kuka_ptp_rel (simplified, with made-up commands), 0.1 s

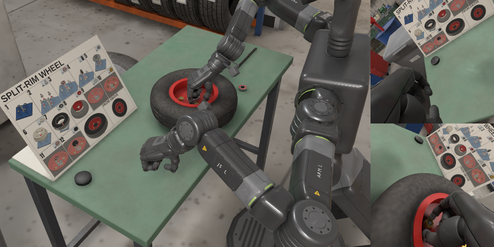R joints 110 26 -107 120 -120 57 -108, 417 21 83, 0 1 -100, 81 58 0, 9, tips 17 32 124, 15 69 126, 6 44 74, -10 40 66, -21 39 60. L joints 101 100 -79 126 82 -72 28, 372 422 169, 0 0 -100, -100 0 0, 9, tips 18 -30 106, 18 -65 108, 6 -43 74, -10 -40 66, -22 -39 59. Torso joints 248. Base. Camera 43 1039 940, 29 -69 -66, -92 -39 0

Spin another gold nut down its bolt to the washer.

R: PTP_REL {A1 -0.25, A2 -0.96, A3 0.11, A4 -1.96, A5 0.66, A6 -0.47, A7 -1.05}
R: GRIP(7.1)
R: SET_thumb({thumb_x -1.3, thumb_y -1.0, thumb_z -0.1})
R: SET_index({index_x -0.1, index_y -2.2, index_z -0.4})
L: PTP_REL {A1 -0.03, A2 0.06, A3 -0.06, A4 -0.11, A5 0.04, A6 0.11, A7 -0.14}
L: GRIP(9.6)
